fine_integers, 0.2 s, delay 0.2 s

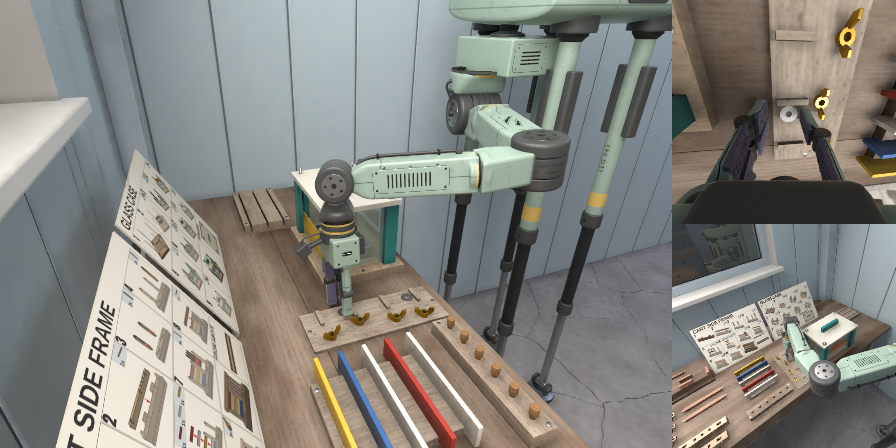R 688 261 751, 0 12 -99, 0 99 12, 41. Base. Camera 921 868 1252, -31 -84 -45, -94 35 -1
68819,26145,75051,60,-31331,-1871,4136,0,0,0

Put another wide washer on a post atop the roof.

68797,25829,74115,-7,-31347,-1884,4136,0,1,0
